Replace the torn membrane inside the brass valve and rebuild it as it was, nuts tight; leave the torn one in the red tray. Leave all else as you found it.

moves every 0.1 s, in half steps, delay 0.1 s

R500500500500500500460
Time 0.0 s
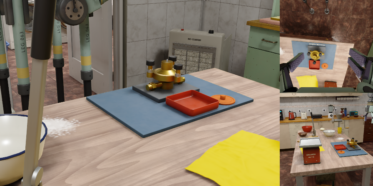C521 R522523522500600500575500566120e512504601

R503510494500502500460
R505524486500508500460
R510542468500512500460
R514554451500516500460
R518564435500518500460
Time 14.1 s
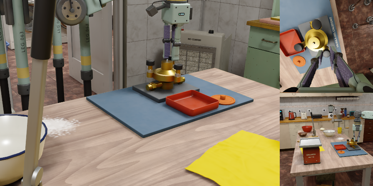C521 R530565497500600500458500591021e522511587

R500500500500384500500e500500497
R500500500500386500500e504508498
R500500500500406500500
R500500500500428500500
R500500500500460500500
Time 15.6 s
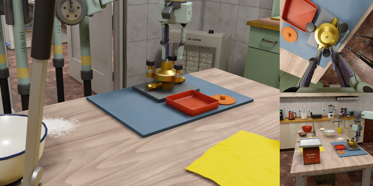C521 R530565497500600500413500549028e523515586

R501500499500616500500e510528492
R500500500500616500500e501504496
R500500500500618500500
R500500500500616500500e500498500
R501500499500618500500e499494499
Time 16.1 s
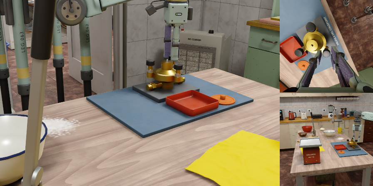C521 R530565497500600500498500600028e525521586

R500500500501616499500
R500500500500616500500e501504499
R500500500500614500500e499496501
R499500501500596500500
R499500501500568500489
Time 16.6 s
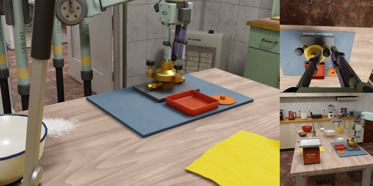C521 R530565497500600500585500553028e525520585

R500500500500516500500
R500500500500464500500
R500500500500420500500
R500500500500394500500
R500500500500382500500e486458506
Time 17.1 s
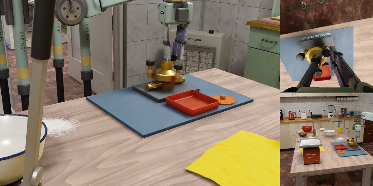C521 R530565497500600500586500552022e525520586

R500500500500382500500
R500500500500382500500
R500500500500384500500e492478500
R500500500500384500500e496490499
R500500500500380500500e501504499
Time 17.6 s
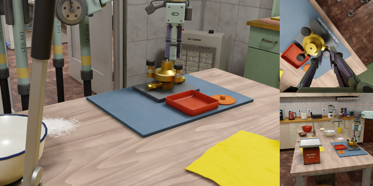C521 R530565497500600500500500600021e522511587

R500500500500382500500e501504499
R500498500500384500500e499494499
R500498500500384500500e500498500
R500496500499386501500
R500496500499404501500e500500497
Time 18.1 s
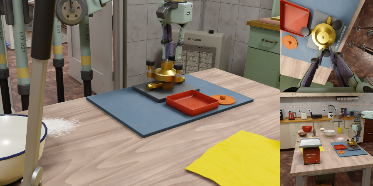C521 R530565497500600500413500549021e522511587

R500494500500426500500e504510498
R499494499500458500500
hold
hold
hold
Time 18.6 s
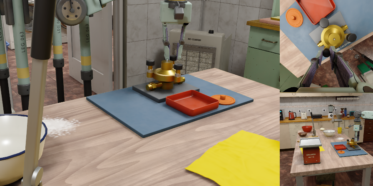C521 R530565497500600500400500497021e522511587

R500496500500526500510
R500498500500556500507
R500500500500586500500
R500504500500606500500
R500504500500614500500
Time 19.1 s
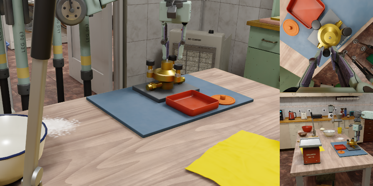C521 R530565497500600500405500531028e523515586

R500502500500618500500e510530495
R500502500500618500500e501504499
R500500500500616500500
R500500500500616500500e500498497
R500500500500618500500e499496499
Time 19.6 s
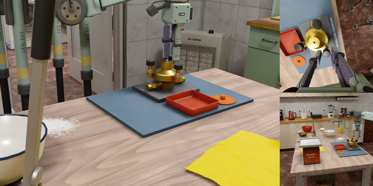C521 R530565497500600500477500597028e525520586

R500500500501618499500
R500498500500616500500e500498500
R500500500500618500500e500498500
R500500500500614500500
R500500500500598500500
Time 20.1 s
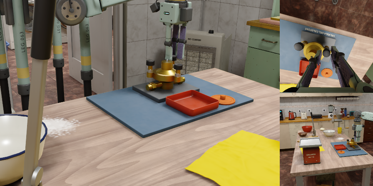C521 R530565497500600500572500569028e525520585

R500502500500570500489
R500500500500516500500
R499500499500464500500
R501498499500420500500
R501498499500394500500e489462506
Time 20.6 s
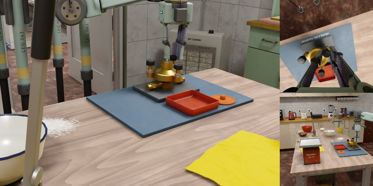C521 R529565497500600500593500537022e526523585

R500498500500386500500
R500498500500382500500
R500498500500384500500
R500498500500382500500
R500498500500382500500e490476499
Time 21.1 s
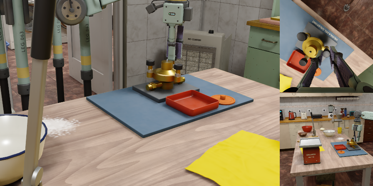C521 R530565497500600500530500595021e523514586

R500496500500382500500e496490499
R500496500500384500500e500500497
R500494500500386500500e501500496
R500494500500404500500
R500494500500426500500
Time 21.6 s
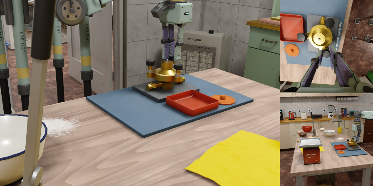C521 R530565497500600500427500568021e522511587

R500494500500458500500
hold
hold
hold
R500494500500478500500e508520497
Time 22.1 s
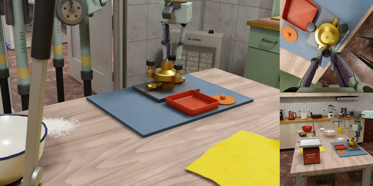C521 R530565497500600500408500538021e521509587

R500494500500454500500
R500494500500440500500
R500494500500444500500
R500494500500466500500
R500494500500486500500
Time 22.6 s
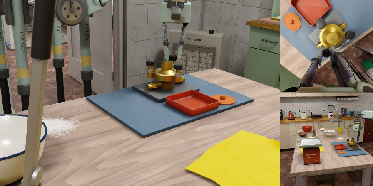C521 R530565497500600500400500503021e521509587

hold
hold
R500494500500522500510
R500496500500548500507
R500498500500576500500
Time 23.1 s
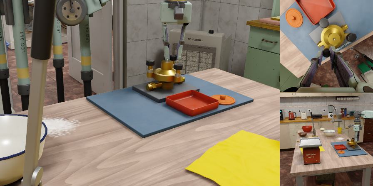C521 R530565497500600500400500501021e521509587

R500504500500592500500
R499504499500602500500
R499502501500600500500
R499500501501602501500
R500500500501602501500
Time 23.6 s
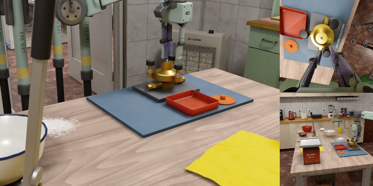C521 R530565497500600500431501572028e524517586

R501500499500602500500e503506497
R500500500499602499500e500500500
R499500501500602500500
R500500500500602500500e499494499
R501502499500602500500
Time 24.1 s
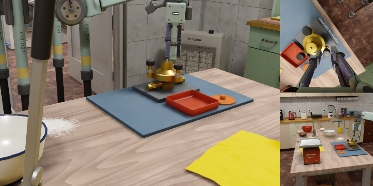C521 R529565497500600500515500599028e525521585

R500498500500598500500e501504499
R500500500500582500500
R500500500500558500489
R500500500500514500500e493478505
R500500500500468500500e485452508
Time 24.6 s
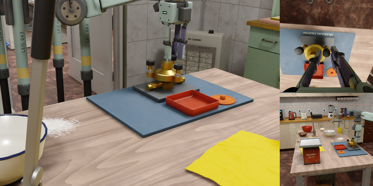C521 R530565497500600500579500561027e526523585

R499498501500430500500
R500498500500408500500e492476503
R499496501500398500500
R500496500500400500500
R500494500500416500500
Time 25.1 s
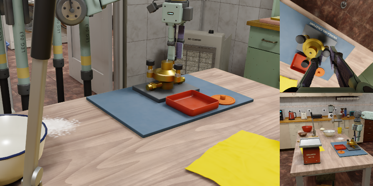C521 R530565497500600500533500594021e523514586

R499494499500436500500
R499494499500464500500
hold
hold
R499494499500480500500e503504497
